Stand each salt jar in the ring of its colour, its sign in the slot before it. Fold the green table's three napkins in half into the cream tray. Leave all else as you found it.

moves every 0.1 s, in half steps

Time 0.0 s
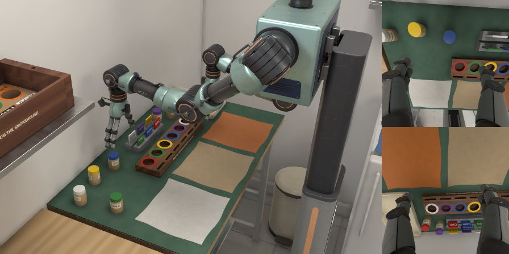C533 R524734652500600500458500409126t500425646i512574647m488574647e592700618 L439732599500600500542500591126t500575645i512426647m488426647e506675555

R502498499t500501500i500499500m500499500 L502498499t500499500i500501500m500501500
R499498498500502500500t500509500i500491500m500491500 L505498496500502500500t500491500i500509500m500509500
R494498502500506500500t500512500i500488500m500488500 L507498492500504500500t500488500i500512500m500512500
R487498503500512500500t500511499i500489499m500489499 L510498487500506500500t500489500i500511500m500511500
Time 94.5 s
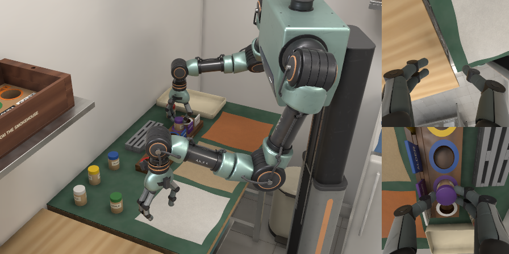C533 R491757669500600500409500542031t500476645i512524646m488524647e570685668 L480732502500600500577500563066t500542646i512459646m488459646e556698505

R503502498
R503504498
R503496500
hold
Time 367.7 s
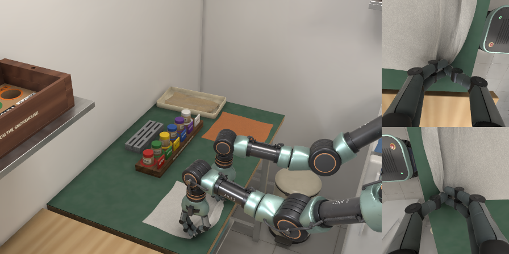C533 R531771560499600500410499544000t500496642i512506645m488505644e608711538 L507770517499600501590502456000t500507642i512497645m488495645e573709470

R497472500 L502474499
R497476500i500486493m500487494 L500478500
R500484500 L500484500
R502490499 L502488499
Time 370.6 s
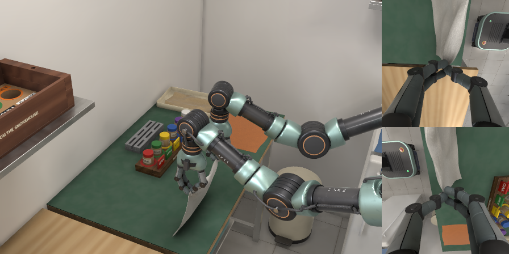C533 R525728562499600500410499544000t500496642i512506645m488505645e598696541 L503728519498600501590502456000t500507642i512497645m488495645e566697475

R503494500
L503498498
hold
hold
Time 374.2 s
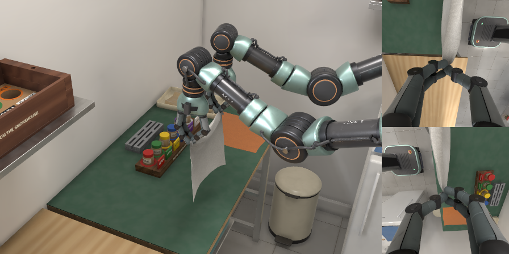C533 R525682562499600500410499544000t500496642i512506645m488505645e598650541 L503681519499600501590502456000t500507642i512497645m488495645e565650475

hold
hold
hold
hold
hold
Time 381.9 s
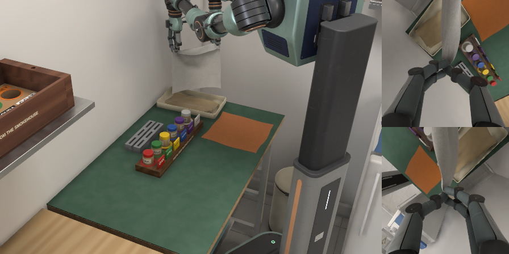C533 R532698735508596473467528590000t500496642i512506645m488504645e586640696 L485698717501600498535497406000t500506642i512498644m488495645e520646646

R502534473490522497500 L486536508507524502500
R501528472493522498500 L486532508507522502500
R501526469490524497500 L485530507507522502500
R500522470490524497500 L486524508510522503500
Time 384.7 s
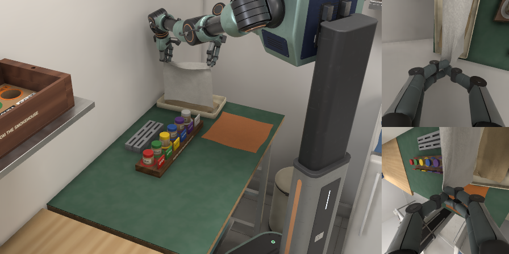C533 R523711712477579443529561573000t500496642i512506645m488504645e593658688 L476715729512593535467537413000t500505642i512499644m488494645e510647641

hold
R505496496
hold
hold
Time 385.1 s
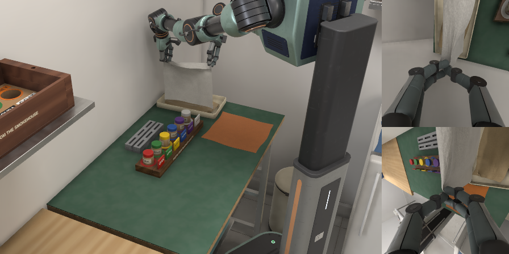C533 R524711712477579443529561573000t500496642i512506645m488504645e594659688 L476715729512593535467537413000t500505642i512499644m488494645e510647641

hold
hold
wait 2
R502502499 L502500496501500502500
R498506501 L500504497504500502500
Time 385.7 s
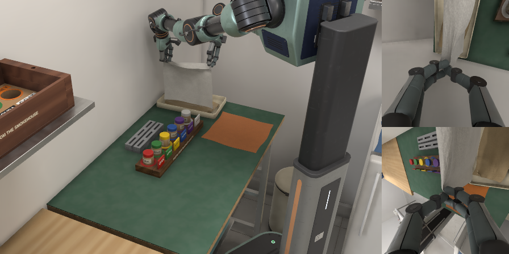C533 R523712712477579443529561573000t500496642i512506645m488504645e593658688 L476716729511593535467537413000t500505642i512499644m488494645e510647641

R497510502502500499500 L499512498507498502500
R495514504 L496516498511496501500
R495520504503500500500 L497520500513496500500
R499520506504500499500 L497522500514498502500
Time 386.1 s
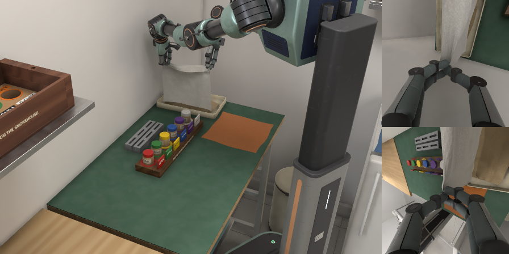C533 R522715713477580444530560574000t500496642i512506645m488504645e592655690 L474719730510590541468542415000t500506642i512499644m488495645e510651639

R504520505506500498500 L503522500516498501500
R505520504506502498500 L504522499518498497500
R507518502507502500500 L507520500516496495500
R510516503507500500500 L506520501516496498500
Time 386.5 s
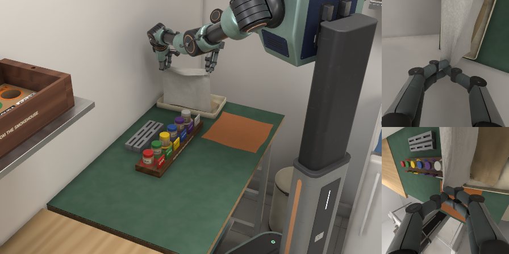C533 R522720715478582447531557576000t500496642i512506645m488504645e592653691 L474724731511585551471552420000t500506642i512499644m488495645e511655635

R509516506509500498500 L508518504516494501500
R510516507510500497500 L509516506514490502500
R510516510512500496500 L512516509514488502500
R510514510512500496500 L512516509514488502500
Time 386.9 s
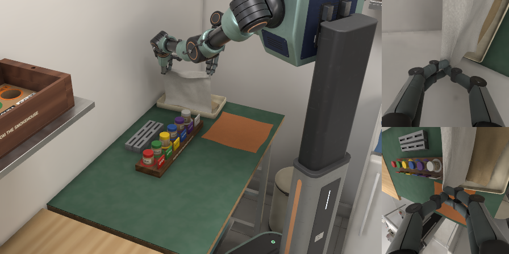C533 R523724717480586453532551580000t500496642i512506645m488504645e592654691 L476728733507580560475560424000t500506642i512499644m488495645e513660633

R511512511510502497500 L513516513514490502500
R513512513510502497500 L514514515512490503500
R514512515509500496500 L514512515512490503500m500513494
R513510513508500497500 L514510512510490503500
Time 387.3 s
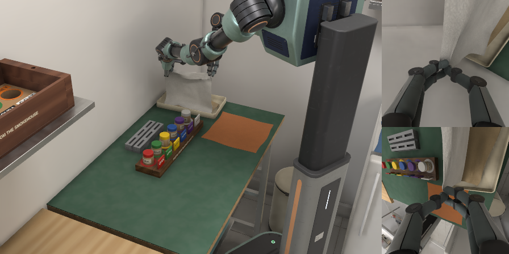C533 R525727720482590459533544583000t500496642i512506645m488504645e592655690 L478732737501574567480566428000t500506642i512498644m488495645e516662632

R510504510506500498500 L510506507507492502500
R509502506504500499500 L506500505507496502500
L506500501
hold
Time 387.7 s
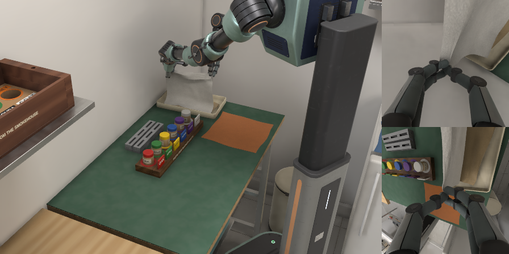C533 R526728722483591462534542584000t500496642i512506645m488504645e592654691 L479733739498571571481569430000t500506642i512498644m488495645e517663632

hold
hold
hold
hold
L504492495
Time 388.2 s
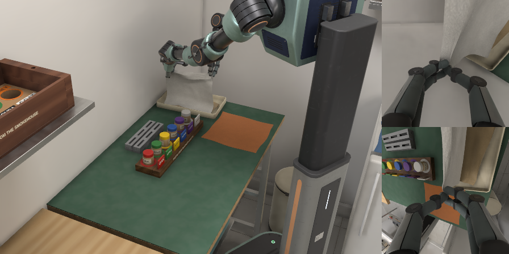C533 R526729722483591462534542584000t500496642i512506645m488504645e592654691 L479733739498571571481569430000t500506642i512498644m488495645e517663633

hold
hold
hold
R505496496
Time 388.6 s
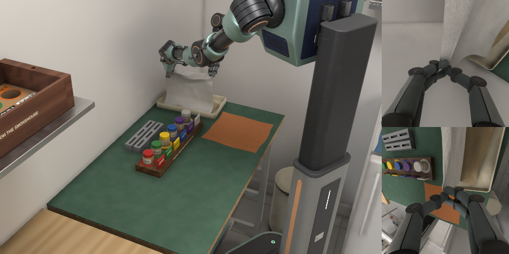C533 R526728722483591462534542584000t500496642i512506645m488504645e592654691 L479733738498571571481569430000t500506642i512498644m488495645e518664632

hold
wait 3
L503494498
R505496496e500514497 Le500510500
Re502528493 Le505526496
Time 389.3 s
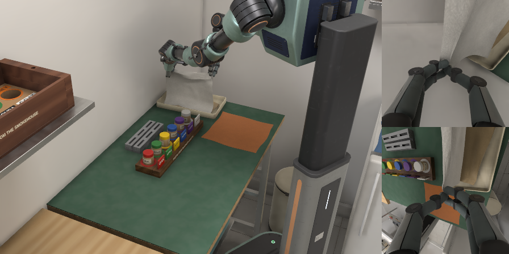C533 R526728722483591462534542584000t500496642i512506645m488504645e592656690 L479732739498571571481569430000t500506642i512498644m488495645e518664632

R504496495e502536493 Le505536494
Re499534496 Le505538496
Re499536496 L502494496e504542495
Re498540497 L502496496e505544496
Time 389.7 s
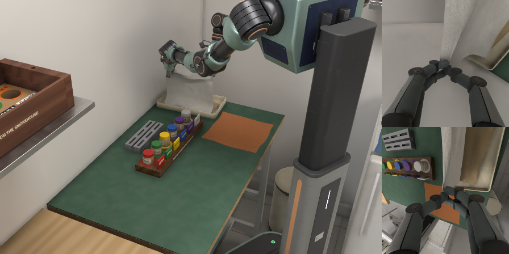C533 R526728722483591462534541584000t500496642i512506645m488504645e593665688 L479733738498571571481569430000t500506642i512498644m488495645e520674630

R503496498e498540497 Le504544499
Re497540500 Le503542500
Re496540501 Le501542502
Re494536502 Le500540503
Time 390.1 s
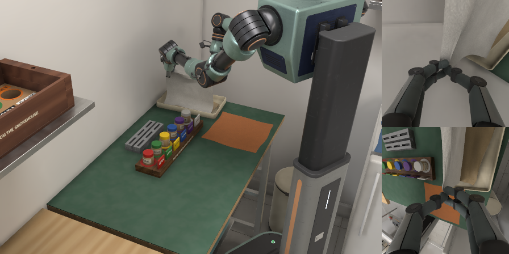C533 R526728722483591462534541584000t500496642i512506645m488504645e593674687 L479733738498571571481569430000t500506642i512498644m488495645e521684629

Re495536504 Le498540504
Re495530504 Le498534504
R502498499e495522504 L502498499e496526505
Re495516504 Le496520505
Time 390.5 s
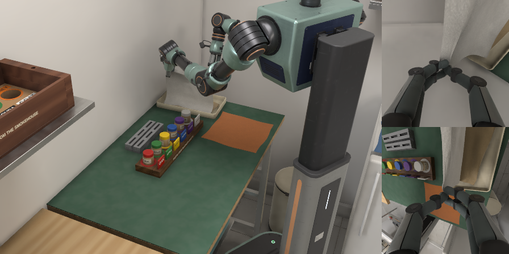C533 R526728722483591462534541584000t500496642i512506645m488504645e592681687 L479732738498571571481569430000t500506642i512498644m488495645e522692629

hold
R503498498e498506504 Le496506505
hold
hold
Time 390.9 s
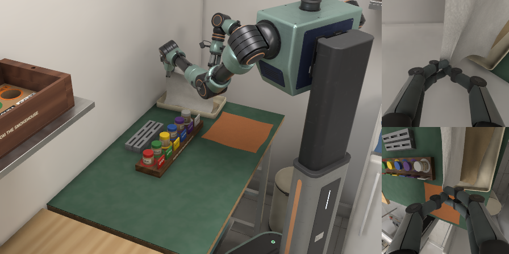C533 R527728722483591462534542584000t500496642i512506645m488504645e592684687 L479733738498571571481569430000t500506642i512498644m488495645e522695629

hold
hold
hold
R503502498 L500502497
R503512498e498512504 L500514497e495510504
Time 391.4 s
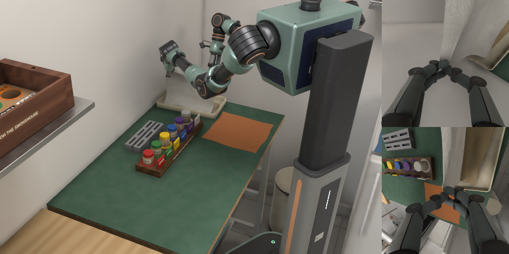C533 R526728722483591462534542584000t500496642i512506645m488504645e592684687 L479733738498571571481569430000t500506642i512498644m488495645e522694629

R503530498e498528504 L502530499e496528505
R502544499e498540504 L502544499e498540504
R502550499e500542503 L502548499e497540502
R502546499e500540503 L502546499e497538502
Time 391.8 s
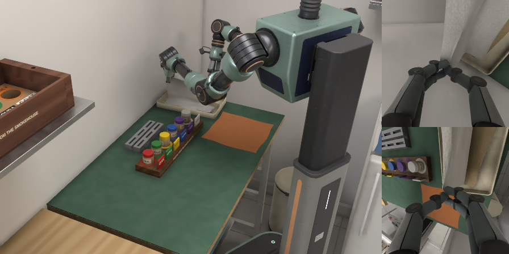C533 R526737722483591462534542584000t500496642i512506645m488504645e592691687 L479741738498571571481569430000t500506642i512498644m488495645e522702629

R503536498e500540503 L503538498e498538504
R503518498e498526504 L503518498e496528505
hold
hold
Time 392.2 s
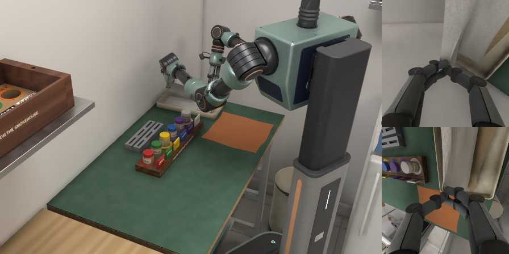C533 R527742722483591462534542584000t500496642i512506645m488504645e592698687 L479746738498571571481569430000t500506642i512498644m488495645e522709629

L500496497
hold
hold
R502498499
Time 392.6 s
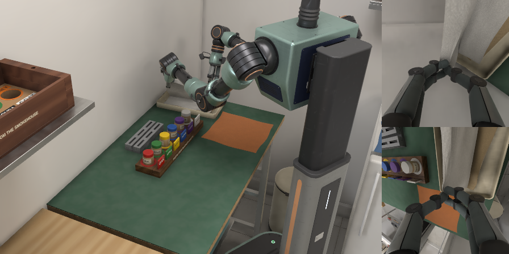C533 R526742722483591462534542584000t500496642i512506645m488504645e592697687 L479746738498571571481569430000t500506642i512498644m488495645e522708629

hold
L502498499
hold
R504498499 L503498500
R504498502 L504498505499502498500
R506498508502500499500 L506498508497504500500
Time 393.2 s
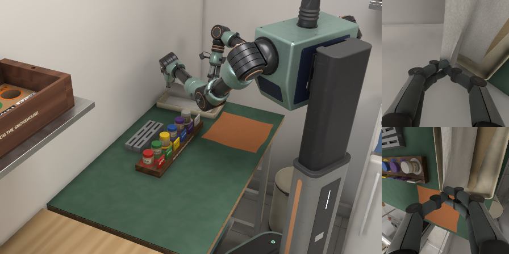C533 R527742722483591462534542584000t500496642i512506645m488504645e592697687 L479746739499571570481569430000t500506642i512498644m488495645e522708629

R510500513 L507498515496506498500
R512500516502500499500 L510502520496508498500
R512500519502500499500 L510500523496508495500
R512500519 L511502521495510496500
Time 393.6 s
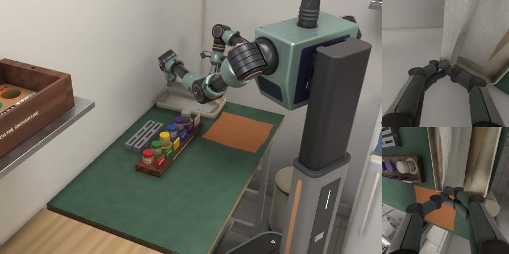C533 R529742726484592463534540585000t500496642i512506645m488504645e593696690 L481747743505573568479567429000t500506642i512498644m488495645e519703634

R512500519502502499500 L510500520495510496500
R513502517503502498500 L512500519496510498500
R512502519 L512502519496510498500
R509502516 L511502517498508497500
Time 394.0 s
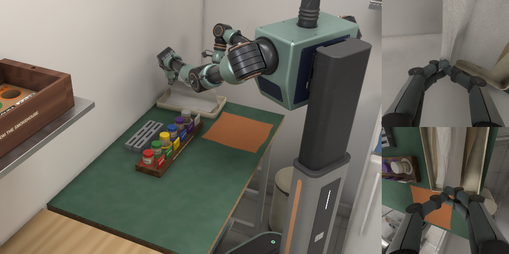C533 R530743730485592464535539585000t500496642i512506645m488504645e593695692 L483748747510575565475565428000t500506642i512499644m488495645e516694639

R509502516502500499500 L509502516503500498500
R512504516 L513504513507494500500
R512504516 L515506513510492500500
R512504516 L514504515511492501500
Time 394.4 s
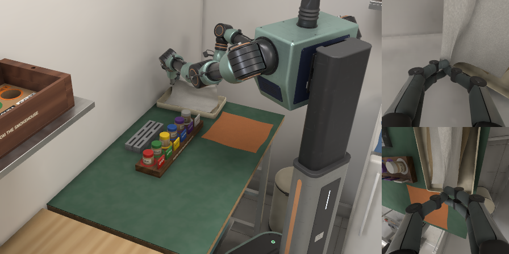C533 R532745734486592465536538585000t500496642i512506645m488504645e594693695 L485749752509572569478569431000t500506642i512499644m488495645e516690642

R512506516 L514506515511492501500
R512508516 L514508515511490501500
R511508514 L513508513511490501500
R510508513 L510510510511490501500t500486493
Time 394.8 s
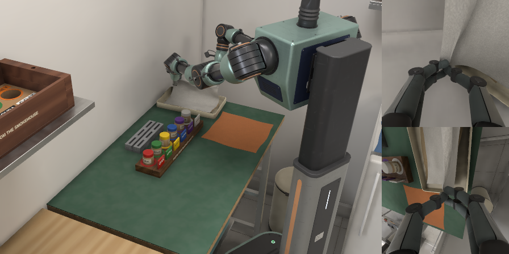C533 R534747738486592465536538585000t500496642i512506645m488504645e595690698 L487752756504567575481574435000t500506642i512498644m488495645e518692642

R509506508 L509508506511490501500
R508506504 L508506504510492500500
R504506499 L504504499507494500500
R501506494 L502504493503498500500i500512494
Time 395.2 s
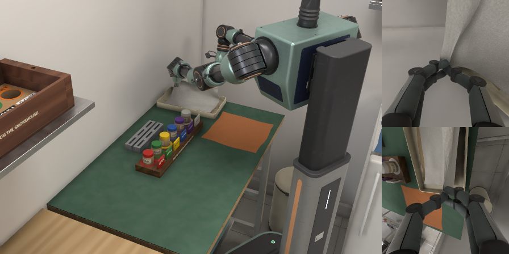C533 R535748740485592465536538585000t500496642i512506645m488504645e596689699 L488754757500562578485578439000t500506643i512498644m488495645e520693642

R499506488 L500504487498502501500
R497504480 L496502485494506502500
R493504475 L495500481493506500500m500514493
R491504469 L493500478492506499500
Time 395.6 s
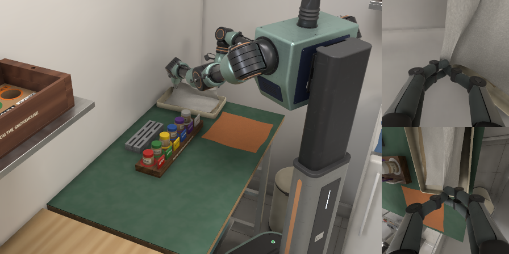C533 R533750736486592465536538585000t500496642i512506645m488504645e595691697 L487755755503565576482575436000t500506643i512498645m488495645e519693641

R491504469498500501500 L492502473492506499500
R491506469 L491500474493508500500
R491506472 L493504475493506500500
R491508472 L496502478493506500500
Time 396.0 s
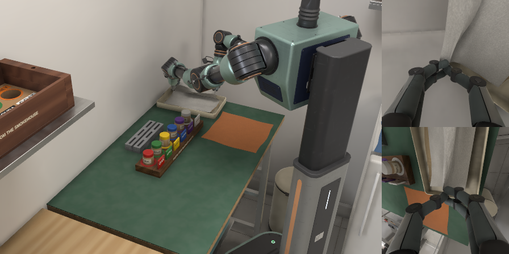C533 R531752730485592464535539585000t500496642i512506645m488504645e594695693 L485756751506569572479571433000t500506643i512498645m488495645e517694640

R493508475498500501500 L496504478493504500500
R495510476 L494504479493504500500
R494510479498500501500 L495506481
R494510479498500501500 L495506481496504501500
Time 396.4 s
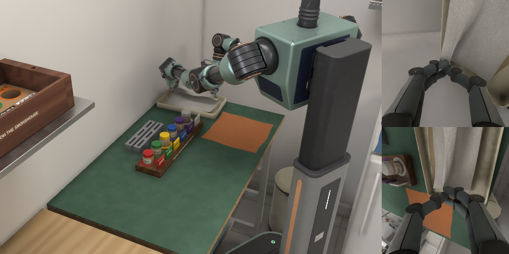C533 R529754727485592463535540585000t500496642i512506645m488504645e594697690 L484758748508572569478569431000t500506643i512498645m488495645e516694639

R495512481 L497508480494504502500
R497514480497500502500 L497506482493502500500
R498516481 L498506481493502500500
R498514484 L498506484
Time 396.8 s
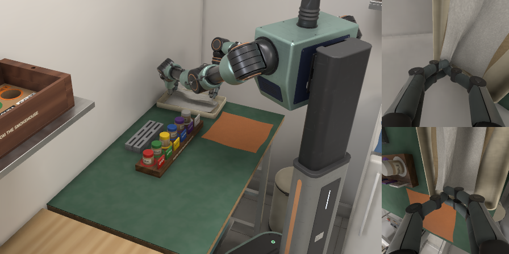C533 R528758723484591461535542584000t500496642i512506645m488504645e594698688 L482760744509575565475565428000t500506643i512499645m488495645e515694639

R499508488498500501500 L499504486496502501500
R500504490 L500502490
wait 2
R503498498
hold
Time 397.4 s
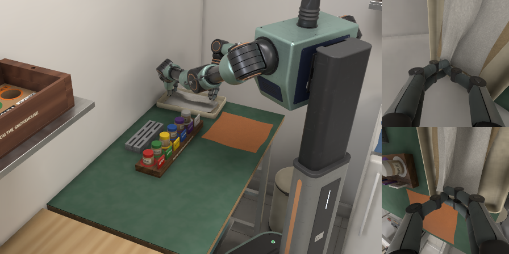C533 R527759722483590461535543584000t500496642i512506645m488504645e594699688 L482761743509576564475564427000t500506643i512499645m488495645e514694639

hold
hold
R502498499
hold
R502498499
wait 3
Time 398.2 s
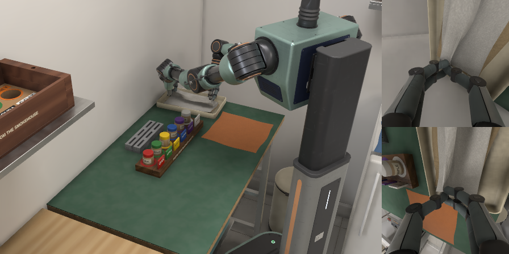C533 R527759722483590461535543584000t500496642i512506645m488504645e593698688 L482761743509576564475564427000t500506643i512499645m488495645e514694639

R503492500 L505494496
R504486505 L506490501503500500500
R506480508502500499500 L508486504504500499500
R509476511 L508482507504498499500
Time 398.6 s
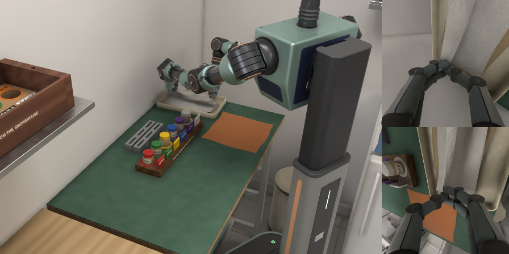C533 R528757723484591461535542584000t500496642i512506645m488504645e593698689 L483760744510575565475565428000t500506643i512499645m488495645e515694638

R511474514502500499500 L509480508506498501500
R511474517502500499500 L509482508507498500500
R511476517503500498500 L510484510507498500500
R511478517 L509484511506498498500
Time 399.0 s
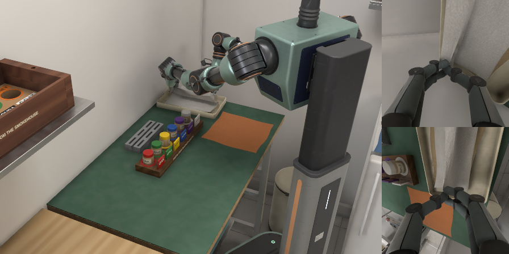C533 R529752727485591463535540584000t500496642i512506645m488504645e594696691 L484757747509572568477568431000t500506643i512498645m488495645e516696638

R511482517 L510486513504498499500
R512484519502498499500 L510486513507498500500
R512488519 L511488511507498500500
R513490520 L511488511507496500500
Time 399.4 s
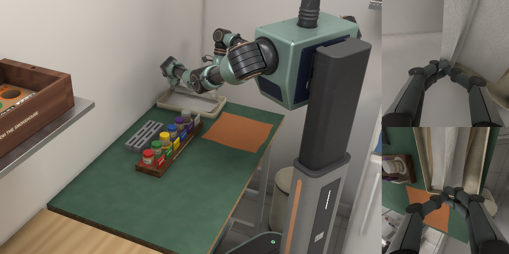C533 R531749731486592463535540585000t500496642i512506645m488504645e594694693 L485755750508569572478571433000t500506643i512498645m488495645e517695639

R514494522503500500500 L510490513508494501500
R515496523 L513492513508494501500
R515496523 L513492513508492501500
R514494525 L513492513510492500500
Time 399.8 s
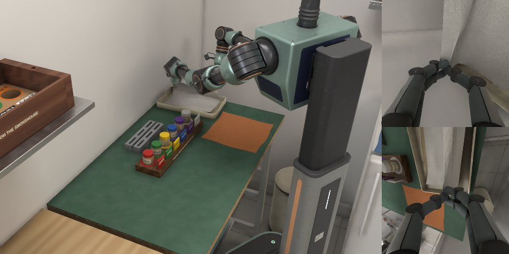C533 R534749737486592464535539586000t500496642i512506645m488504645e595691697 L487754754504565576481575437000t500506643i512498645m488495645e519695640

R514498522502502499500 L513496513510492500500
R512500519 L511498511508490501500
R511508517504500499500 L510500510508488501500
R509510518 L510500507508488501500
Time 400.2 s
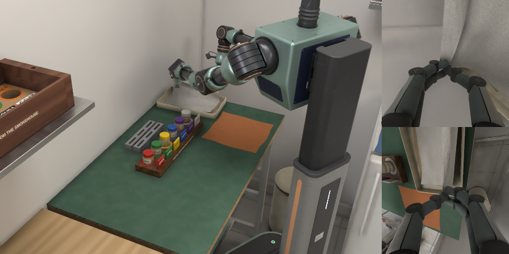C533 R536750741486593465535537586000t500496642i512506645m488504645e596688700 L489754757499561579485578440000t500506643i512498645m488495645e522696640

R509512511 L509500506507492502500
R508508507502500499500 L507500502504494502500
hold
hold
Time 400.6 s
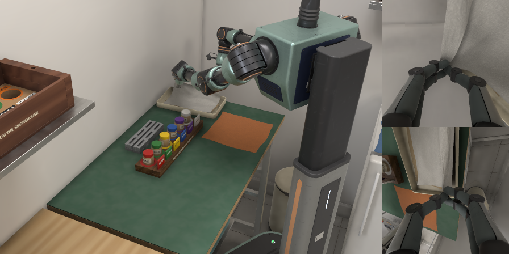C533 R537752744487593466535536586000t500496642i512506645m488504645e595684703 L490755758495558581487580442000t500506643i512498645m488495645e523697640

hold
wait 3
R502496493
hold
hold
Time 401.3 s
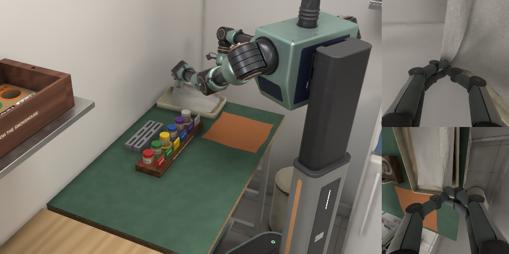C533 R537752743487593466535536586000t500496642i512506645m488504645e595685702 L490755758495558581487580442000t500506643i512498645m488495645e523697640

hold
R503498490 L500496493
R501496484 L499496488497502500500
R496496478 L497496482494506499500
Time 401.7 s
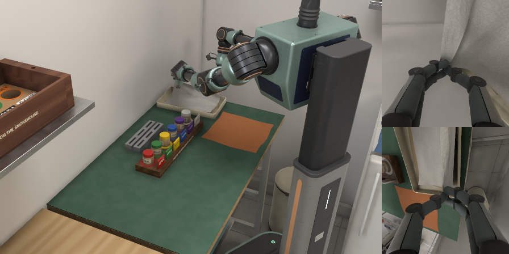C533 R536752742487593466535536586000t500496642i512506645m488504645e596687701 L489755757496559580487579441000t500506643i512498645m488495645e523697640

R492496473498500501500 L493496480493508500500
R491496469 L490498477492510499500
R493496468498500501500 L490496477492510499500
R493496468498500501500 L493498478490510497500
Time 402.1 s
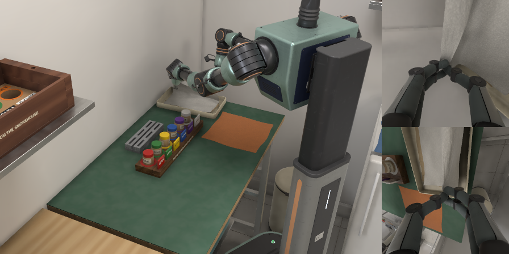C533 R534752736486593465535537586000t500496642i512506645m488504645e595691697 L487755753502564577483576437000t500506643i512498645m488495645e521698639

R491498469497500502500 L493500478489510499500
R491498472 L491498479490510500500
R492498473 L493500478490510500500
R494498472497500500500 L494500479492508499500
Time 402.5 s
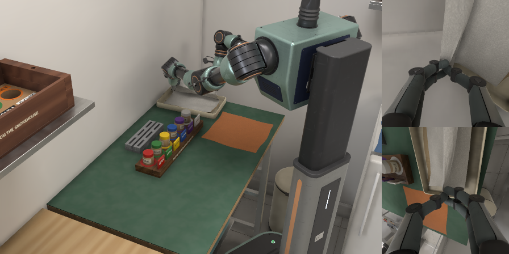C533 R532752732485592464535539585000t500496642i512506645m488504645e595695693 L486756750507569572479572433000t500506643i512498645m488495645e518696639

R494500472 L493502478492506499500
R492506473497500502500 L493504478493504500500
R492510473 L494506479493504500500
R493514475498500501500 L495508481494504502500
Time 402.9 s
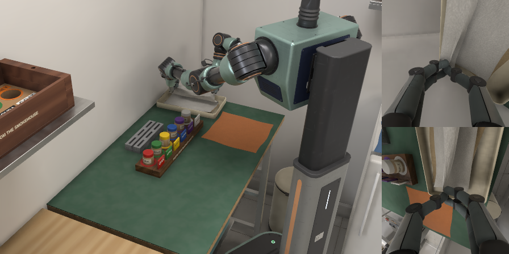C533 R530753727484591462534541585000t500496642i512506645m488504645e594697690 L484757746509573568477568430000t500506643i512499645m488495645e516695638

R493518475 L495508481494504502500
R496520478498500501500 L495510481494502502500
R496520478 L495510481493502500500
R497522480497500502500 L498512481
